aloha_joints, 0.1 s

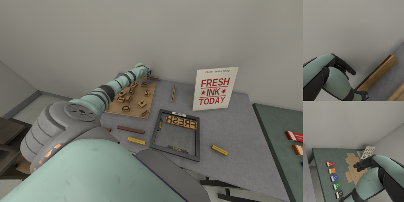R joints 154 79 -109 95 -128 131 -154, 398 -303 1460, 0 0 -100, 77 -64 0, 81, tips 13 -10 103, 18 89 104, 3 90 105. L joints 36 46 -21 61 38 -48 48, 626 474 930, 23 8 -97, -91 -33 -24, 27, tips 13 -12 105, 13 -66 105, 5 -37 62. Torso joints 348. Base. Head 35 50. Camera 73 45 1472, 49 37 -79, 58 -81 -2
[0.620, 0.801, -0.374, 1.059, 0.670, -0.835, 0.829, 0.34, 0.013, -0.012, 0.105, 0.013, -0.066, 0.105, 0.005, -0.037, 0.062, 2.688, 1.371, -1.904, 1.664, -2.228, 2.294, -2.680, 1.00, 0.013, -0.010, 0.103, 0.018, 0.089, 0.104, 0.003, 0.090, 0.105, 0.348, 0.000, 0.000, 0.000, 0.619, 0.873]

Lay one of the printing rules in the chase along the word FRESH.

[0.647, 0.777, -0.389, 0.981, 0.657, -0.780, 0.796, 0.17, 0.013, -0.021, 0.105, 0.013, -0.057, 0.105, 0.005, -0.037, 0.062, 2.689, 1.372, -1.904, 1.665, -2.228, 2.294, -2.681, 1.00, 0.013, -0.010, 0.103, 0.018, 0.089, 0.104, 0.003, 0.090, 0.105, 0.348, 0.000, 0.000, 0.000, 0.618, 0.872]
